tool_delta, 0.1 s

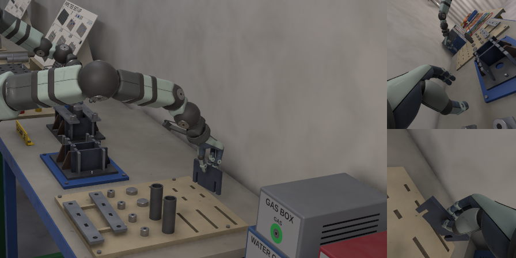R 86 662 1584, 1 100 0, 77 -1 64, 3, tips 12 31 104, 20 46 105, 4 46 105, -8 35 48. L -326 625 2033, 25 94 -23, -70 34 63, 50, tips 13 -8 104, 20 -70 105, 5 -71 106, -8 -34 55. Base. Camera 1645, 2 33 94, 100 -7 0

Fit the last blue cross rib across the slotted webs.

R562484487500500481497t502517493i498492497m500492496r500500500 L500500500500500500500t500500500i500500500m500500500r500500499 B500500500
